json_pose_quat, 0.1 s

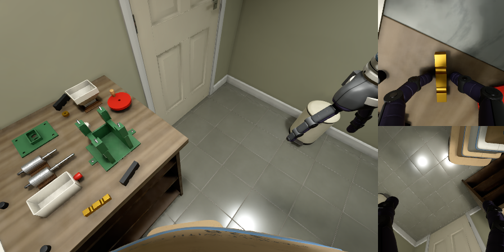R 269 -334 257, 0 0 -100, -3 100 0, 126, tips 0 -74 146, 0 74 147. L 319 630 16, 0 0 -100, 37 93 0, 26, tips 0 22 146, 0 -21 147. Base. Camera 89 -8 576, 59 -8 -80, -13 -99 0
{"right": {"position": [0.269, -0.334, 0.257], "rotation": [0.000, -0.017, 1.000, -0.001], "gripper": 0.126, "thumb": [0.000, -0.074, 0.146], "index": [0.000, 0.074, 0.147]}, "left": {"position": [0.319, 0.630, 0.016], "rotation": [0.001, -0.191, -0.982, 0.001], "gripper": 0.026, "thumb": [0.000, 0.022, 0.146], "index": [0.000, -0.021, 0.147]}, "base": [0.000, 0.000, 0.000]}

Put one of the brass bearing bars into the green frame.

{"right": {"rotation": [0.000, -0.017, 1.000, 0.000]}, "left": {"position": [0.319, 0.630, 0.017], "rotation": [0.000, -0.190, -0.982, 0.001], "gripper": 0.024, "thumb": [0.000, 0.020, 0.146], "index": [0.000, -0.018, 0.147]}}
